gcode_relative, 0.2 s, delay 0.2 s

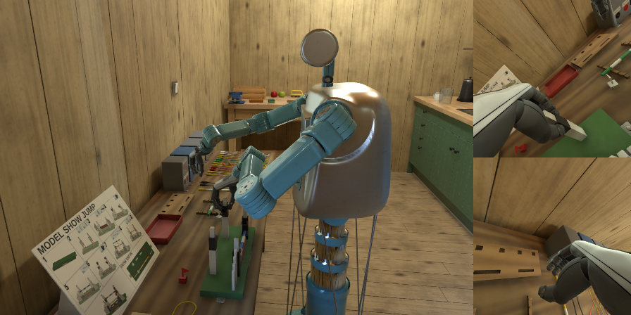R 581 -260 164, 0 0 -100, 74 -67 0, 33, tips 15 23 124, 21 71 125, 4 71 125. L 403 57 150, 1 1 -100, -100 -3 -1, 18, tips 16 -29 125, 21 -61 126, 4 -62 126. Base. Camera 194 1266 725, 13 -95 -30, -99 -13 -1

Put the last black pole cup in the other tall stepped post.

T1 G91 G1 X0.0 Y0.0 Z0.0 A0.0 B0.0 C0.0 S33.0
T2 G91 G1 X0.0 Y0.0 Z0.0 A0.0 B0.0 C0.0 S24.5
T2 M100 (thumb) 0.1 3.1 0.3
T2 M100 (index) 0.0 -2.3 0.1
T2 M100 (middle) 0.0 -1.2 0.1
